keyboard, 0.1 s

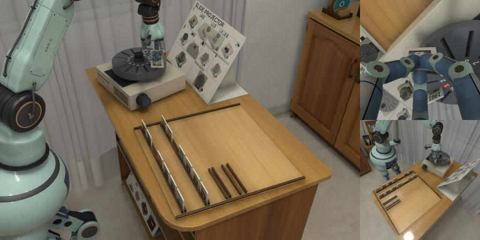R -90 723 1329, 8 99 7, -79 2 62, 0, tips 0 -7 146, 6 3 146, -8 5 147. Base. Camera 918, 0 61 79, 100 0 0

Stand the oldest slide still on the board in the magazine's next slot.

> r2 w22 q4
